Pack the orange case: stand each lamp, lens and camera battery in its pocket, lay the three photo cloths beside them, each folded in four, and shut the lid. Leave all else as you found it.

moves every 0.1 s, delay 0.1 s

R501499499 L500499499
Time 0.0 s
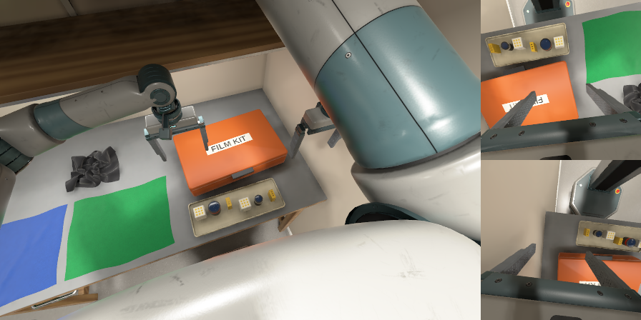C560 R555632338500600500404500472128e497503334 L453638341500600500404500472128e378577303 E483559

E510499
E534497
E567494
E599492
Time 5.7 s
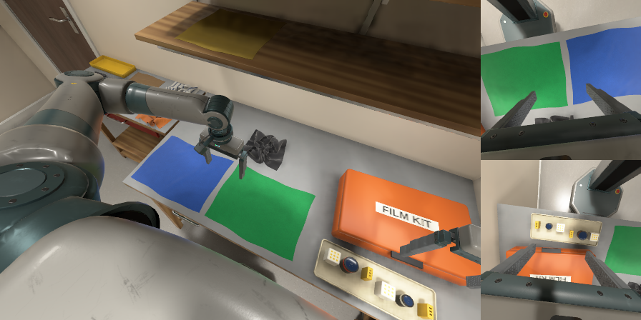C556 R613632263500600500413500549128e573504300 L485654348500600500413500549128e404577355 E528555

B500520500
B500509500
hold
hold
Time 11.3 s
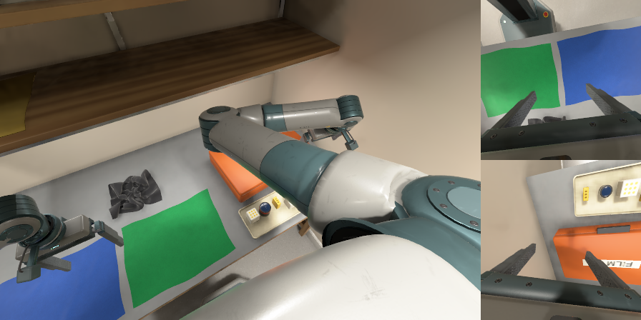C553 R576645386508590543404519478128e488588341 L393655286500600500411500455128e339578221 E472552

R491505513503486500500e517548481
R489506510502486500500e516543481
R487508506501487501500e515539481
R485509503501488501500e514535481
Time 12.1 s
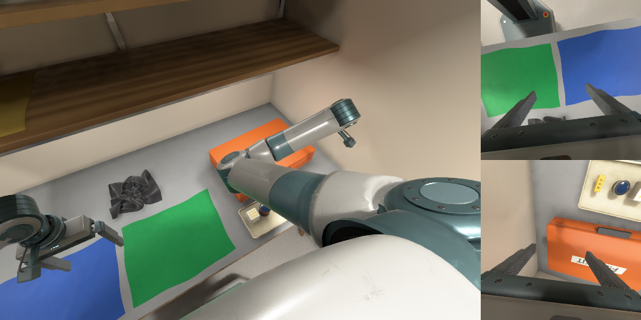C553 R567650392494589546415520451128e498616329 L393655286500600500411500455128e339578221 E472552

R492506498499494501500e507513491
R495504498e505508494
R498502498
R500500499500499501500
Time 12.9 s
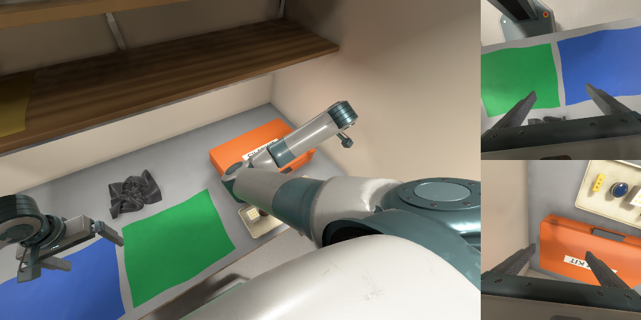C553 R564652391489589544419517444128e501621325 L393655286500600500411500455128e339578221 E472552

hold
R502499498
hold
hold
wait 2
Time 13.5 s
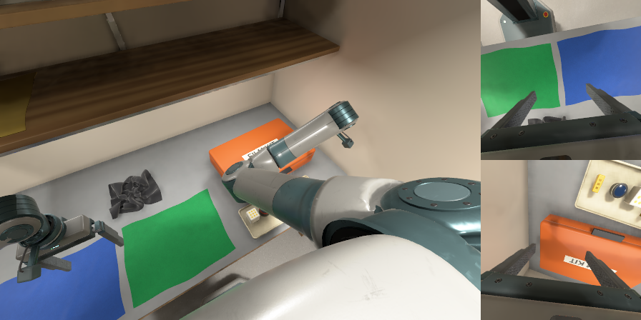C553 R564652391489589544419517444128e501621325 L393655286500600500411500455128e339578221 E472552

R500500497501500501500
R498500492502500502500
R495502484503500505500
R493502477505500507500
R491503471506500510500
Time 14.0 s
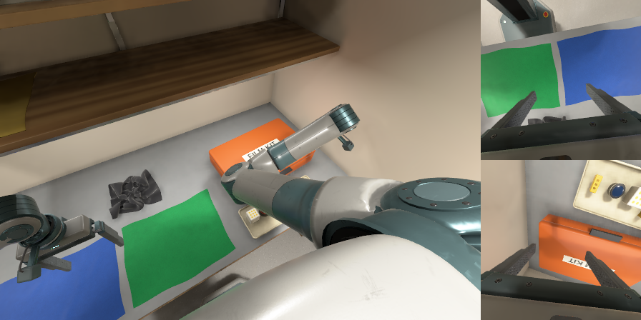C553 R563653388487588546419517444128e500622324 L393655286500600500411500455128e339578221 E472552

R490504468507500511500
R490504469507500511500e492501492
R493503472507500510500e484478513
R494502475506500509500e479448540
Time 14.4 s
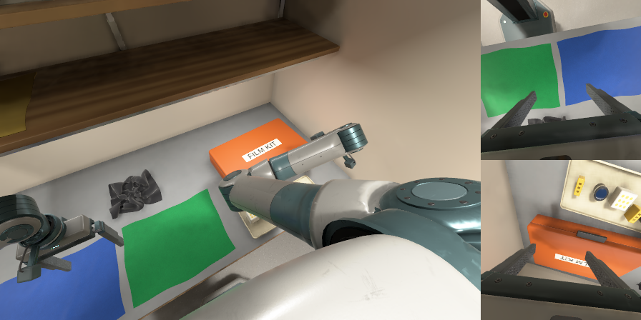C553 R559654378477582553417512446128e498624320 L393655286500600500411500455128e339578222 E472552

R493502475505500508500e485424561
R491503475504500508500e501413571
R489505473504499509500e524411575
R489506470504499510500e552413576
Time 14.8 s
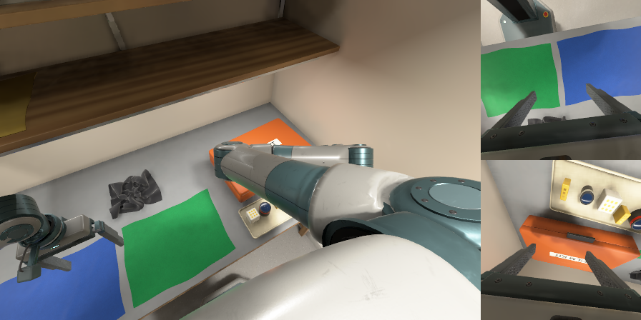C553 R558655371471575559416509447128e494603337 L393655286500600500411500455128e339578222 E472552

R488507469504499511500e570428566
R489509473504499509500e570452547
R491512479503498507500e555475529
R494515485e535494513
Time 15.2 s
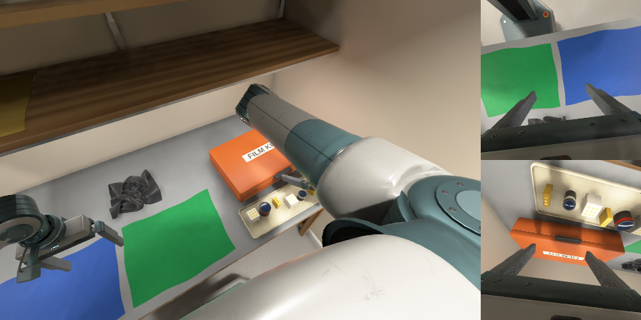C553 R553657360463566565415503448128e514579359 L393655286500600500411500455128e339578221 E472552

R497515489e518504504
R500512492
R501508495
hold
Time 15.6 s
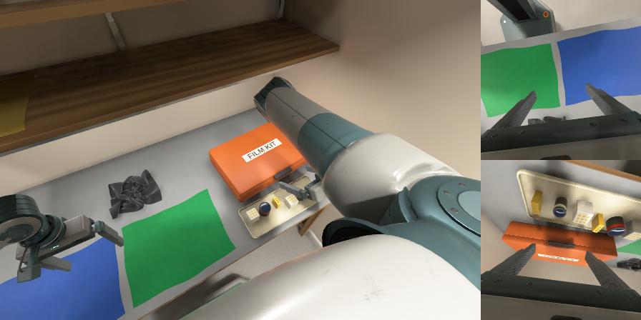C553 R552662356459564565415501447128e524580361 L393655286500600500411500455128e339578221 E472552

hold
hold
R501500499
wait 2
B500507500
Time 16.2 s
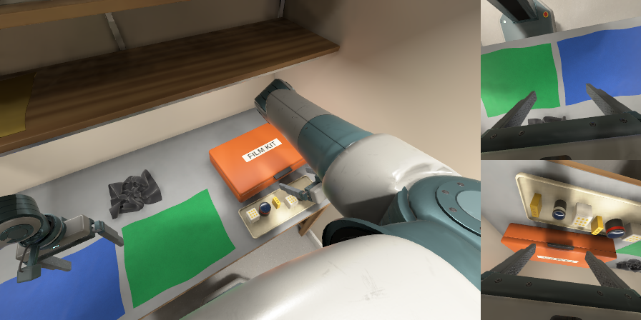C553 R552664355459564565416501446128e524581361 L393655286500600500411500455128e339578221 E472552

B500522500
B500535500
B500539500
B500533501
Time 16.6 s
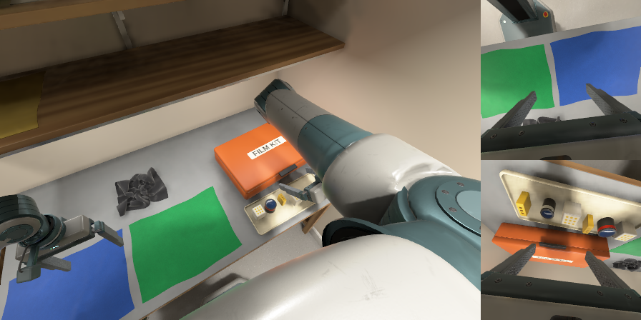C553 R550664355459564564416500446128e522581360 L392654286499600500411499455128e336578220 E472552

B500519501
hold
hold
hold
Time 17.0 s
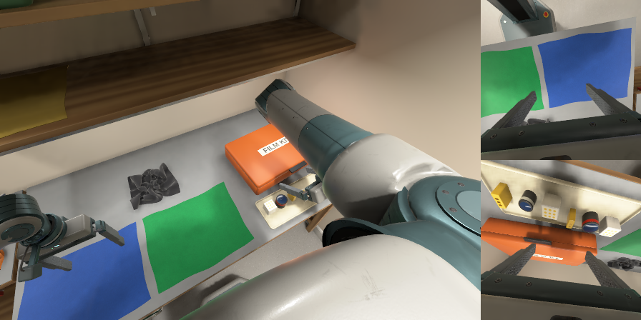C553 R553663356460564565415501447128e526581362 L395655287501600500411501455128e341578223 E472552

hold
hold
hold
hold
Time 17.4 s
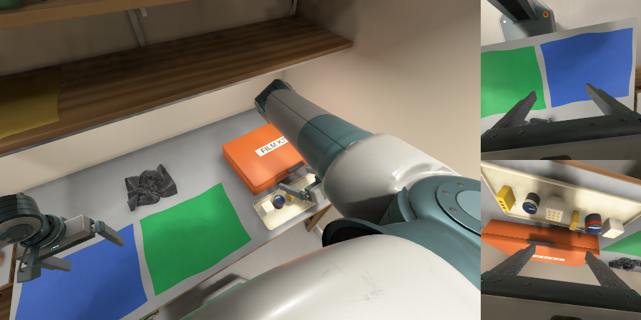C553 R552664355459564565416501446128e524581361 L393655286500600500411500455128e339578222 E472552

hold
hold
hold
hold
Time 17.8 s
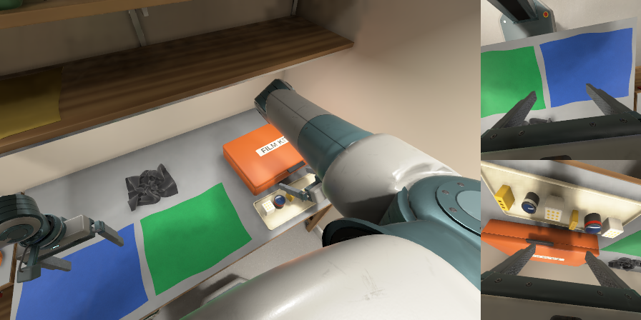C553 R552664355459564565416500446128e524581361 L393655286500600500411500455128e339578221 E472552

hold
hold
hold
R502500499499501501500
R502500498499502501500
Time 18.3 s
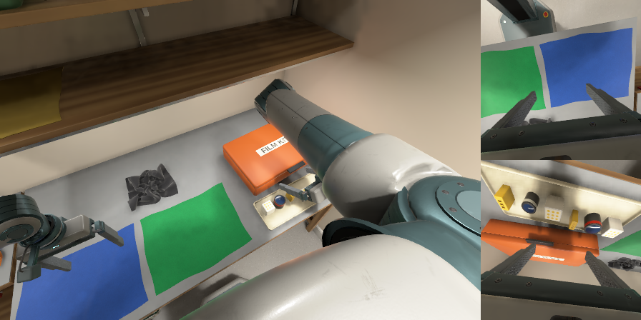C553 R552664355459564565416501446128e524581361 L393655286500600500411500455128e339578221 E472552

R503500498498503502500e497501499
R503501497498504502500
R504502497497504502500e494504497
R505502496496506503500e494504497
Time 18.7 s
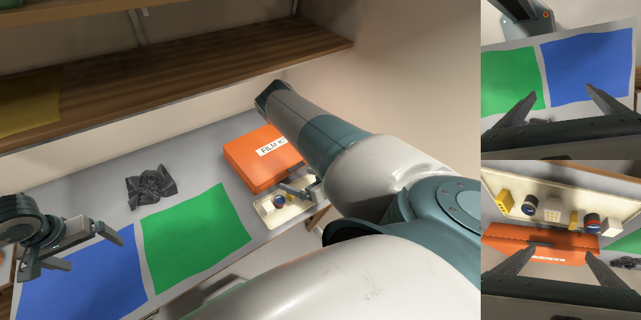C553 R552664355460565565414498448128e524581361 L393655286500600500411500455128e339578221 E472552

R506502495495507504500e494505496
R507502495495508504500e495504497
R508502495495508505500e494506497
R509503494494509505500e494507496
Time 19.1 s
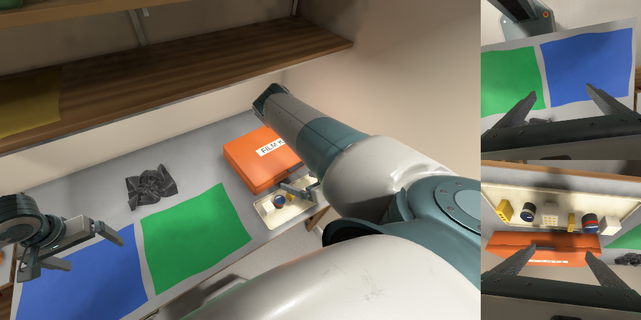C553 R554665354462567564411493455128e523583360 L393655286500600500411500455128e339578221 E472552

R509503493493511506500e493508495
R509504493493512506500e492508495
R510503493493513507500e492509494
R511503492493514507500e492511493
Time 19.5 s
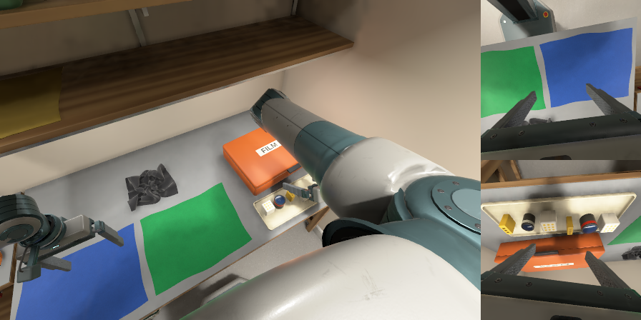C553 R557666352465569563407482468128e521586358 L393655286500600500411500455128e339578221 E472552

R511503491492515507500e492509493
R511504491492516508500e491511493
R512503492492516508500e491511492
R513503492492517509500e491513491
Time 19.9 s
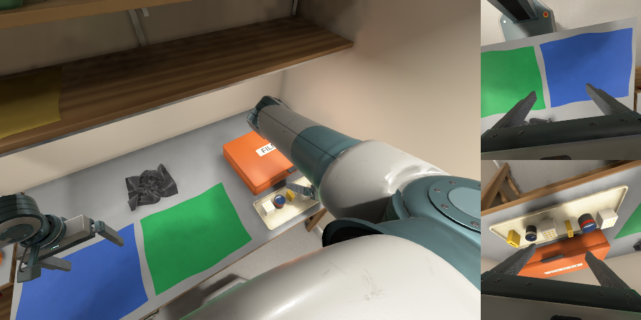C553 R560667349470572562405472487128e519590356 L393655286500600500411500455128e339578221 E472552

R513502491493518509500e491514490
R512502491493519509500e490513490
R513502490493520510500e490515489
R513501491493521510500e490513489
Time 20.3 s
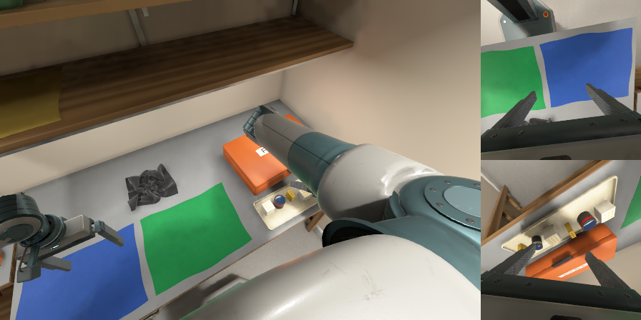C553 R564668346475575562408461510128e516595353 L393655286500600500411500455128e339578221 E472552

R513501491493522510500e490513487
R513501491494522511500e489515487
R513500491494523511500e490515486
R513500491495523511500e490516486
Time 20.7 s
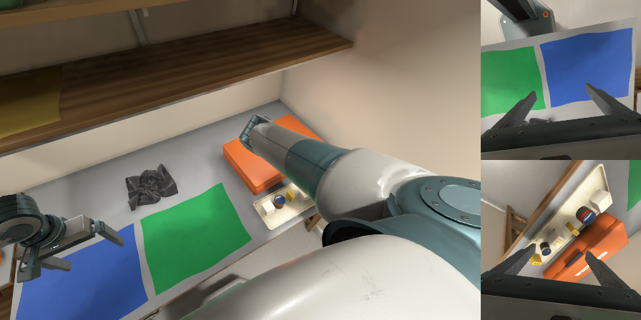C553 R568669343481577561420452536128e513601349 L393655286500600500411500455128e339578221 E472552

R512499491495523512500e490516485
R512499491496524512500e490516484
R512498492496524512500e490516483
R513497492497525512500e490516483
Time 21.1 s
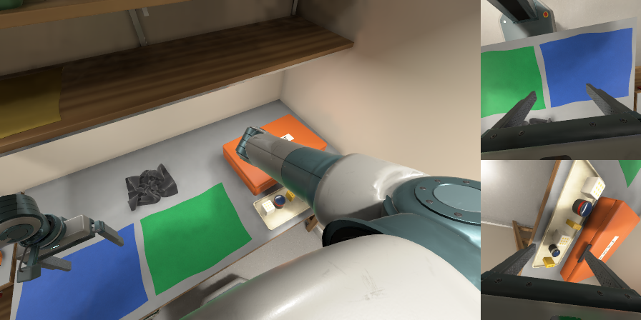C553 R572669340487579560441445559128e511607344 L393655286500600500411500455128e339578221 E472552

R513496493498525512500e491517481
R515495494499524512500e492519480
R518493495500523510500e493522477
R524490496503522508500e496527472
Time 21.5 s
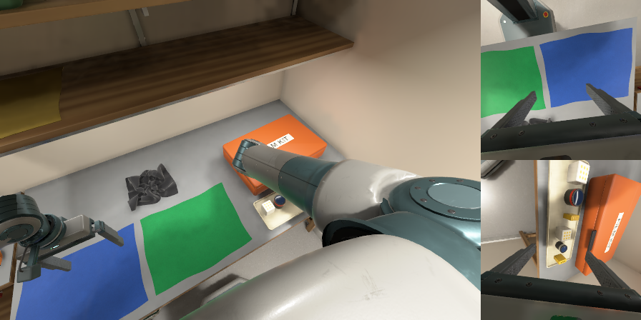C553 R576668338493579560465441573128e508613338 L393655286500600500411500455128e339578222 E472552

R533484500506518502500e501534465
R540477504510509495500e509541460
R542470510513499488500e516543457
R538466513514489482500e522543455
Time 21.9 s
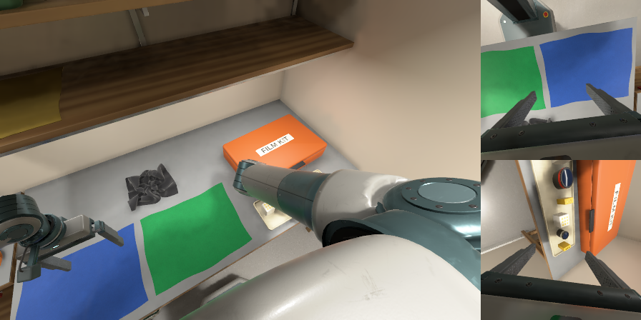C553 R587663337504576565488436576128e509624327 L393655286500600500411500455128e339578222 E472552

R531463516514482477500e525540454
R522463517513477475500e527538454
R512463518513473474500e529534454
R502464519512471474500e531531454
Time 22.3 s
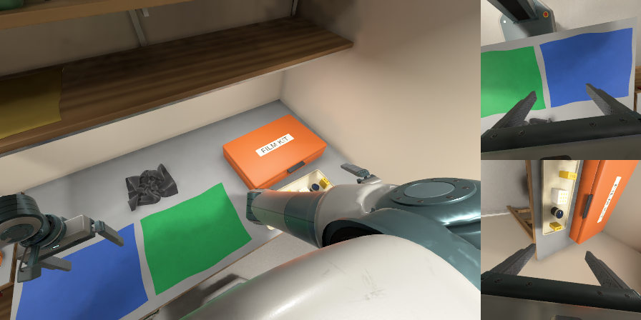C553 R597653342508566575465432564128e517639311 L393655287500600500411500455128e339578222 E472552

R492465519512468475500e533528454
R482468520511466476500e535524454
R473472522509464476500e536520456
R465477522508465478500e534516460
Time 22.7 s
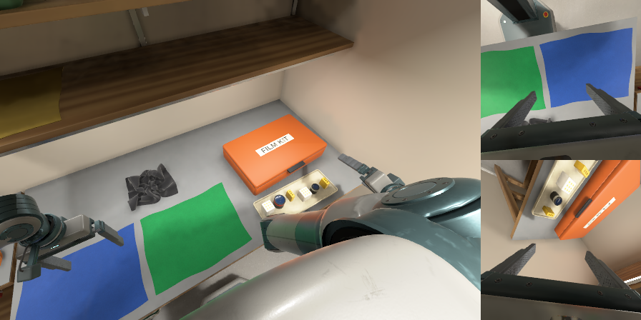C553 R596639349496554584424444532128e529649295 L393655287500600500411500455128e339578222 E472552

R460483521507466480500e532512466
R457488519506468482500e529509471
R455493516505469484500e527507475
R453497512504470485500e525506478
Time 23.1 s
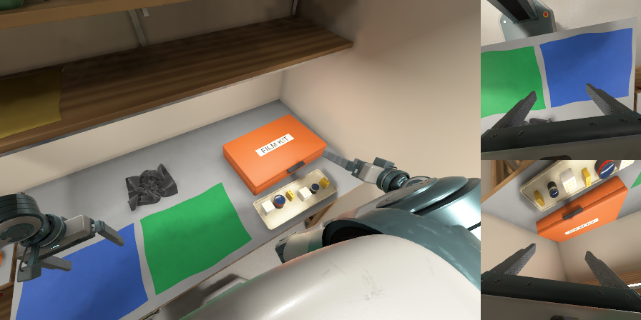C553 R583633357475552582407465494128e540654283 L393655287500600500411500455128e339578222 E472552

R451501507504471487500e524504478
R451505503503472488500e523503478
R451508498503474490500e522502478
R453512493501475491500e522502478
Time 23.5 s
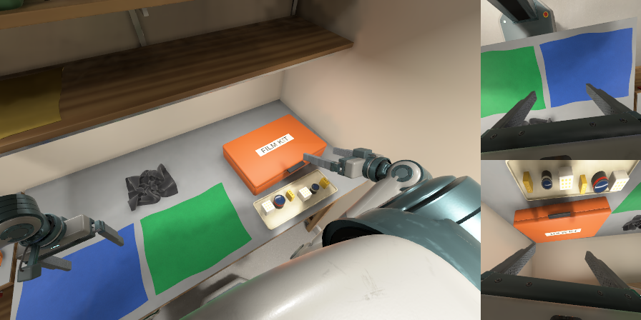C553 R566633361457555572410481461128e548655275 L393655287500600500411500455128e339578222 E472552

R456515489500477493500e522501477
R460519486499480494500e522500475
R465522483498483495500e522499472
R471525481497487496500e522498470
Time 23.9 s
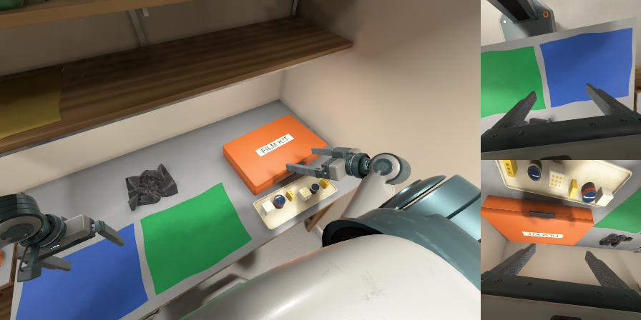C553 R550638358445560558422489438128e556656266 L393655287500600500411500455128e339578222 E472552

R478526481495491497500e521497469
R484527481495495498500e519496470
R489525483495497499500e517496471
R493524484495499499500e516495473
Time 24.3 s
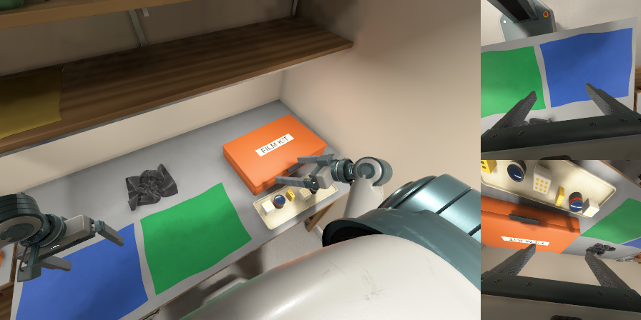C553 R541647352441565548430488430128e563655256 L393655287500600500411500455128e339578222 E472552

R496522485495501499500e514495476
R498520486495502499500e513495477
R499518487495502499500e511495480
R500516488496502499500e510494482
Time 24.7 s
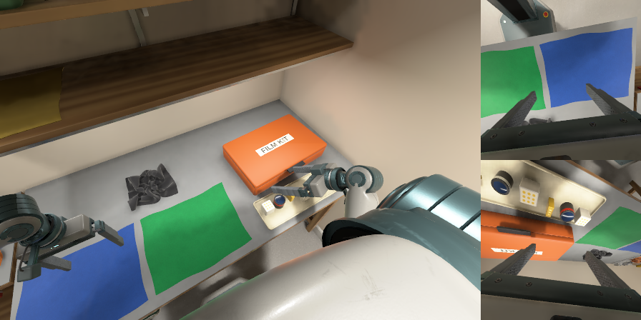C553 R539654348442568544430485430128e567653246 L393655287500600500411500455128e339578222 E472552

R501514489496502499500e509495484
R501512490497502499500e507496486
R501509492e506497489
R501507494498502500500e504497491
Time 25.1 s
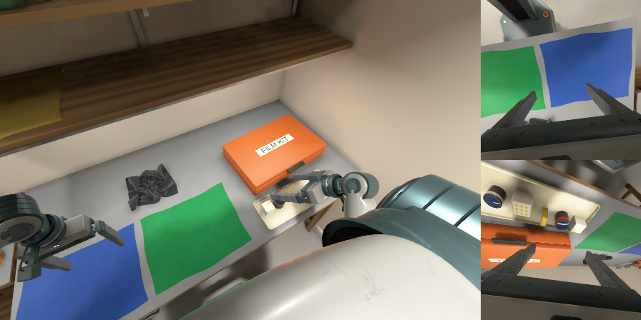C553 R539660344443571542428482433128e571652240 L393655287500600500411500455128e339578222 E472552

R501505495e503498494
R501503497e502499497
hold
hold
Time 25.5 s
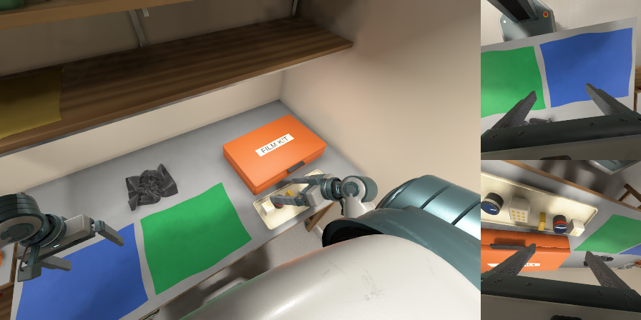C553 R539663342444572542427481435128e572651238 L393655287500600500411500455128e339578222 E472552

R501500499
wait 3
R503500501500501499500
R508501503500502498500e509498501
R514502506500504497500e517495500
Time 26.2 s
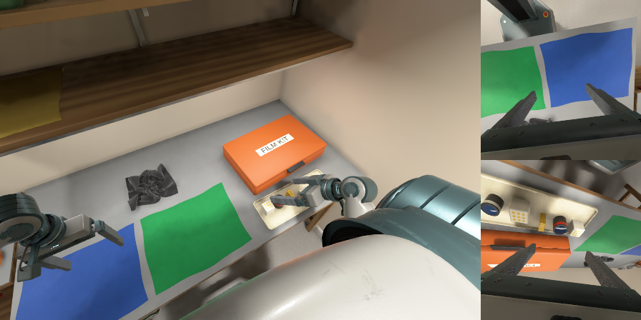C553 R539663342445572542426481435128e572651237 L393655287500600500411500455128e339578222 E472552

R520504509500506497500e526492499
R526505512500508496500e531490499
R531505515501510495500e538487500
R535505518502511494500e545483500
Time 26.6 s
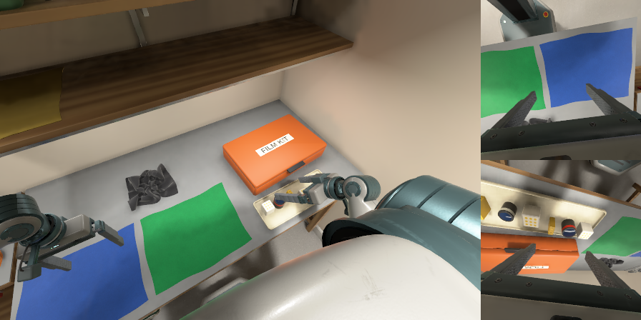C553 R546665345452575545421484441128e579648237 L393655287500600500411500455128e339578222 E472552

R539504520503511493500e550478501
R540502522504511493500e554474503
R540500522505511493500e557469504
R538498523506510494500e559465506
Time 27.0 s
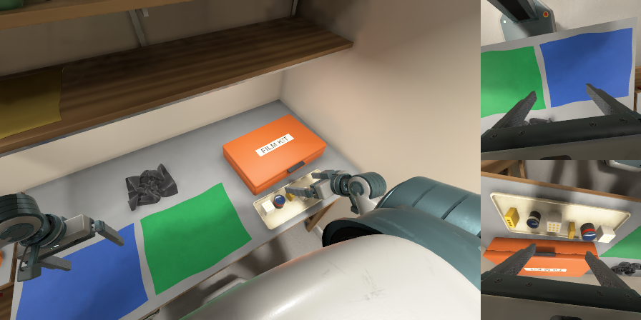C553 R557666351463577552414492450128e596642237 L393655287500600500411500455128e339578222 E472552

R535495523507508495500e559460509
R530494522508506496500e557457512
R524493520509504497500e555454515
R517493518509502498500e551452518
